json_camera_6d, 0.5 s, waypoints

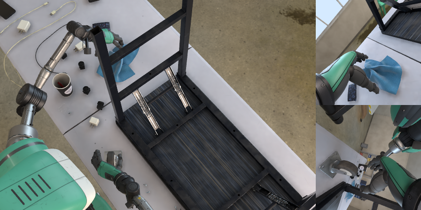R -193 206 1512, -1 -61 79, -100 1 0, 66, tips 15 6 124, 21 87 125, 4 87 125, -12 88 122, -27 90 109. L -221 -246 1722, 4 41 91, -95 31 -10, 96, tips 15 12 123, 21 -106 124, 4 -106 125, -12 -107 122, -28 -104 102. Camera 2340, -2 -41 -91
{"right": {"position": [-0.193, 0.206, 1.512], "rotation": [0.005, 0.795, 0.607, -1.000, 0.008, -0.002], "gripper": 0.066, "thumb": [0.015, 0.006, 0.124], "index": [0.021, 0.087, 0.125], "middle": [0.004, 0.087, 0.125], "ring": [-0.012, 0.088, 0.122], "little": [-0.027, 0.090, 0.109]}, "left": {"position": [-0.221, -0.246, 1.722], "rotation": [0.318, 0.858, -0.403, -0.947, 0.305, -0.097], "gripper": 0.096, "thumb": [0.015, 0.012, 0.123], "index": [0.021, -0.106, 0.124], "middle": [0.004, -0.106, 0.125], "ring": [-0.012, -0.107, 0.122], "little": [-0.028, -0.104, 0.102]}}

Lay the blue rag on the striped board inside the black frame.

{"right": {"position": [-0.195, 0.206, 1.514], "rotation": [0.033, 0.789, 0.613, -0.999, 0.045, -0.004], "gripper": 0.067, "thumb": [0.015, 0.006, 0.124], "index": [0.021, 0.087, 0.126], "middle": [0.004, 0.087, 0.125], "ring": [-0.012, 0.088, 0.122], "little": [-0.027, 0.090, 0.109]}, "left": {"position": [-0.200, -0.254, 1.757], "rotation": [0.314, 0.863, -0.396, -0.949, 0.301, -0.097], "gripper": 0.096, "thumb": [0.015, 0.012, 0.123], "index": [0.021, -0.106, 0.124], "middle": [0.004, -0.106, 0.125], "ring": [-0.012, -0.107, 0.122], "little": [-0.028, -0.104, 0.102]}}
